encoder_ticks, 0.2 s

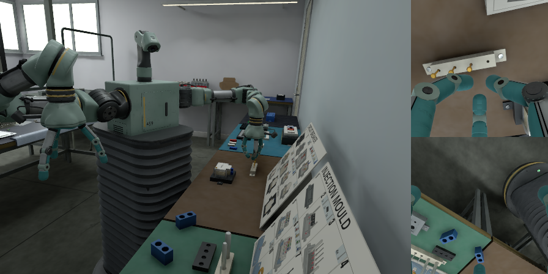R joints 154 86 -126 114 -136 150 30, 313 -477 241, 0 0 -100, -49 87 0, 142, tips 0 -82 147, 71 41 147, -71 41 147. L joints 93 62 -95 120 -123 106 -24, 411 304 82, -1 -1 -100, 66 -75 0, 19, tips 0 17 146, 15 -9 146, -15 -9 147. Torso joints 318. Base. Camera 958 -755 485, -59 76 -26, 78 62 4
3804,3025,611,3350,505,3749,2387,142,0,-82,147,71,41,147,-71,41,147,3108,2754,972,3416,650,3256,1774,19,0,17,146,15,-9,146,-15,-9,147,318,0,0,2048

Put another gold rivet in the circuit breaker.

3804,3024,610,3349,505,3750,2386,142,0,-82,147,71,41,147,-71,41,147,3091,2766,962,3392,639,3234,1748,19,0,17,146,15,-9,147,-16,-9,147,318,0,0,2048
